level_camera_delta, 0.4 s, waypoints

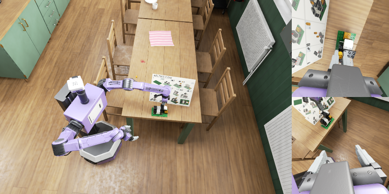R -48 1339 552, 51 76 40, 61 0 -79, 94. L 229 1534 939, 0 100 0, -6 0 -100, 14. Base. Camera 2431, 3 84 55, 100 -4 0

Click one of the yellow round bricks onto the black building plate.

R500500500 L501511499500500500486 B500500500
